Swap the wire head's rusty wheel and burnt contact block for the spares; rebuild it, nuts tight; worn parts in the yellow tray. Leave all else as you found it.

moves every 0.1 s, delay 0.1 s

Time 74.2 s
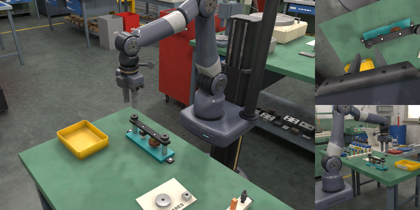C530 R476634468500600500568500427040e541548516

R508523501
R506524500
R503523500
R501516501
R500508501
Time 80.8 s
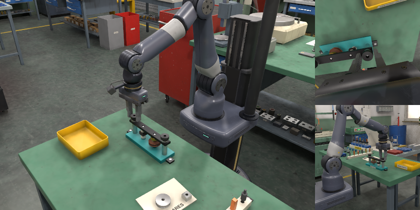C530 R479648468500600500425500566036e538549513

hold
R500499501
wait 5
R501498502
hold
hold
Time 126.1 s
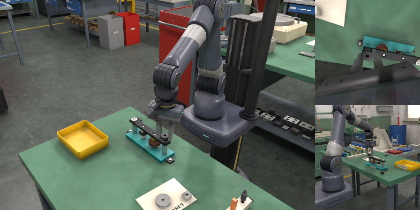C530 R508647437500600501405499532028e546550502

R500499501500445500500
R500499501500445500500
R500499501500445500500
R500499501500445500500
R500499501500445500500
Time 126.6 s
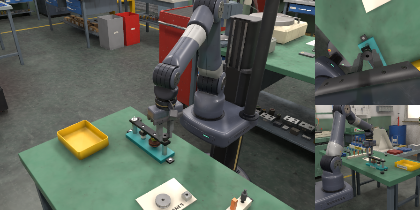C530 R508647437499600500420500439028e546550502

R500499501500445500500
R500499501500445500500
R500499501500445500500
R500499501500446500500
R500499501500445500500
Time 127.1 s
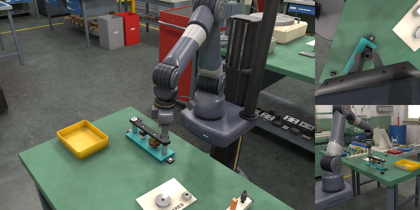C530 R508647437500600500523500403028e546550502

R500499501500445500500
R500499502500445500500
R500499502500444500500
R500499502500444500500
R500499502500444500500
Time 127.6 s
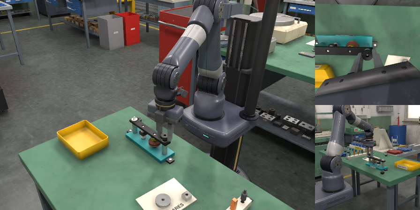C530 R508647436500600500592500461028e546550502

R500499502500445500500
R500499502500446500500
R500499502500446500500
R500499502500445500500
R499499502500445500500
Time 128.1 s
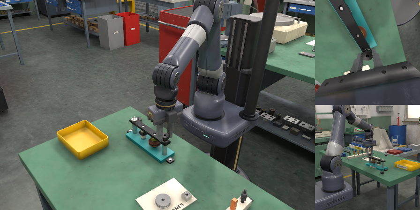C530 R508647437500600500573500569028e546550502

R499499502500445500500
R499499502500445500500
R499499501500445500500
R499499501500445500500
R499499501500445500500
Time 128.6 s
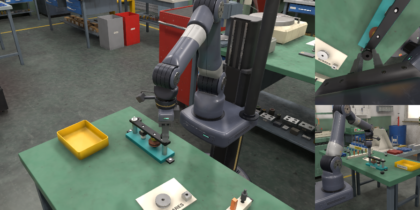C530 R508647437500600500487500599028e546550502

R499499501500448500510
R499499501499467500508
hold
R500500501
R500500501500504500500
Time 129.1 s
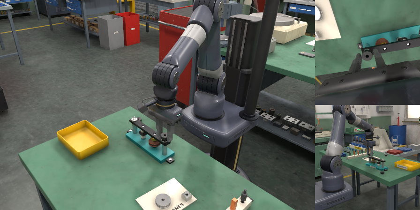C530 R508647437500600500426500567036e546550503

R500500501500523500500
R500499501501544500500
R500499501501554500500
R500500500500554500500
R500500501500555500500
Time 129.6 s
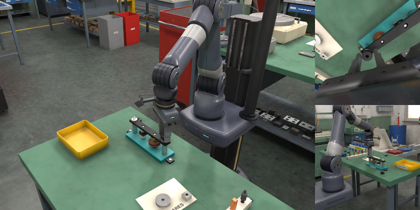C530 R508647437500600501482499598036e546550502

R500499501500556500500
R500499501500555500500
R500500501500555500500
R500500501500555500500
R500499501500554500500
